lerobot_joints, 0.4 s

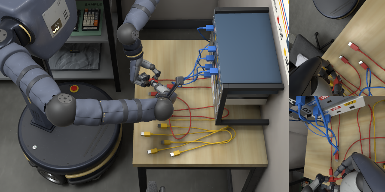R joints 95 26 -117 72 -26 61 -151, 510 -14 108, -78 54 -31, 56 40 -72, 8, tips 15 30 125, 15 64 126, 6 43 74, -10 40 66, -22 39 60. L joints 95 20 -103 114 65 -69 -63, 501 0 97, 85 3 -52, 48 37 80, 5, tips 18 -33 106, 18 -60 107, 7 -45 63, -10 -42 56, -22 -42 51. Torso joints 647. Camera 886 -827 1394, -26 49 -84, 90 43 -3
{"right_j1.pos": 95.0, "right_j2.pos": 26.3, "right_j3.pos": -116.6, "right_j4.pos": 72.4, "right_j5.pos": -25.8, "right_j6.pos": 61.3, "right_j7.pos": -151.2, "right_grip.pos": 9, "right_thumb_x.pos": 15.0, "right_thumb_y.pos": 30.3, "right_thumb_z.pos": 124.8, "right_index_x.pos": 15.3, "right_index_y.pos": 63.8, "right_index_z.pos": 125.6, "right_middle_x.pos": 6.4, "right_middle_y.pos": 43.5, "right_middle_z.pos": 74.3, "right_ring_x.pos": -9.7, "right_ring_y.pos": 40.3, "right_ring_z.pos": 66.0, "right_little_x.pos": -21.6, "right_little_y.pos": 39.2, "right_little_z.pos": 59.9, "left_j1.pos": 95.4, "left_j2.pos": 20.4, "left_j3.pos": -102.9, "left_j4.pos": 114.2, "left_j5.pos": 64.5, "left_j6.pos": -68.9, "left_j7.pos": -63.3, "left_grip.pos": 5, "left_thumb_x.pos": 17.9, "left_thumb_y.pos": -33.1, "left_thumb_z.pos": 105.7, "left_index_x.pos": 18.5, "left_index_y.pos": -60.3, "left_index_z.pos": 107.1, "left_middle_x.pos": 6.6, "left_middle_y.pos": -45.3, "left_middle_z.pos": 63.1, "left_ring_x.pos": -10.3, "left_ring_y.pos": -41.9, "left_ring_z.pos": 56.4, "left_little_x.pos": -21.8, "left_little_y.pos": -41.6, "left_little_z.pos": 51.1, "t1.pos": 646.7}

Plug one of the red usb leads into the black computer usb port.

{"right_j1.pos": 94.5, "right_j2.pos": 26.8, "right_j3.pos": -116.0, "right_j4.pos": 74.7, "right_j5.pos": -26.8, "right_j6.pos": 59.6, "right_j7.pos": -150.2, "right_grip.pos": 0, "right_thumb_x.pos": 15.1, "right_thumb_y.pos": 39.9, "right_thumb_z.pos": 124.8, "right_index_x.pos": 15.9, "right_index_y.pos": 56.9, "right_index_z.pos": 125.8, "right_middle_x.pos": 6.3, "right_middle_y.pos": 43.4, "right_middle_z.pos": 74.4, "right_ring_x.pos": -9.7, "right_ring_y.pos": 39.9, "right_ring_z.pos": 66.6, "right_little_x.pos": -21.4, "right_little_y.pos": 39.2, "right_little_z.pos": 60.0, "left_j1.pos": 95.3, "left_j2.pos": 20.4, "left_j3.pos": -103.0, "left_j4.pos": 114.2, "left_j5.pos": 64.5, "left_j6.pos": -68.9, "left_j7.pos": -63.3, "left_grip.pos": 0, "left_thumb_x.pos": 18.6, "left_thumb_y.pos": -35.9, "left_thumb_z.pos": 103.8, "left_index_x.pos": 19.2, "left_index_y.pos": -56.0, "left_index_z.pos": 105.1, "left_middle_x.pos": 6.6, "left_middle_y.pos": -44.5, "left_middle_z.pos": 63.8, "left_ring_x.pos": -10.5, "left_ring_y.pos": -42.1, "left_ring_z.pos": 56.3, "left_little_x.pos": -21.1, "left_little_y.pos": -40.8, "left_little_z.pos": 51.5, "t1.pos": 647.2}
